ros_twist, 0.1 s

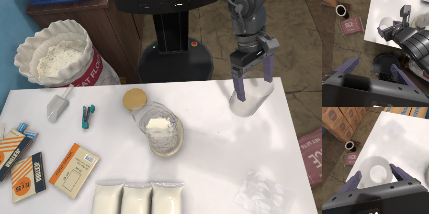R 586 289 144, 38 27 -88, 57 -82 0, 99. L 401 321 367, 0 0 -100, 0 -100 0, 110. Camera 886 70 689, -40 -13 -91, -2 99 -13

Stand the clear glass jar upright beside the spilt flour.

right_twist: {linear: {x: -0.004, y: -0.009, z: 0.054}, angular: {x: 0.00, y: 0.00, z: 0.00}}
right_gripper: {position: 0.086}
left_twist: {linear: {x: 0.000, y: 0.000, z: 0.000}, angular: {x: 0.00, y: 0.00, z: 0.00}}
left_gripper: {position: 0.110}
